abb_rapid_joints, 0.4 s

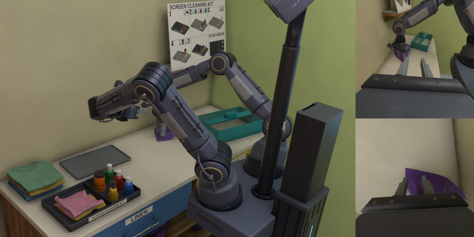R joints -17 60 -10 66 -13 59 -53, 594 -90 38, 0 0 -100, 95 -31 0, 37. L joints 32 23 18 99 47 73 -120, 466 158 263, 12 -94 -31, -99 -13 0, 32. Torso joints 503. Base. Camera -549 1070 854, 61 -68 -41, -72 -69 7
T_ROB_R: MoveAbsJ [-17.4,59.9,-10.1,66.3,-12.8,59.0,-52.7], vmax, fine, tool0;
T_ROB_R: g_MoveTo 37.5;
T_ROB_L: MoveAbsJ [32.1,23.3,18.3,98.7,47.1,73.3,-119.5], vmax, fine, tool0;
T_ROB_L: g_MoveTo 31.7;
Set_torso [502.7];
Set_base [0.0,0.0,0.0];

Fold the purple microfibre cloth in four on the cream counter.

T_ROB_R: MoveAbsJ [-18.9,61.7,-12.9,64.6,-9.7,59.3,-40.1], vmax, fine, tool0;
Set_base [-0.1,0.0,0.0];
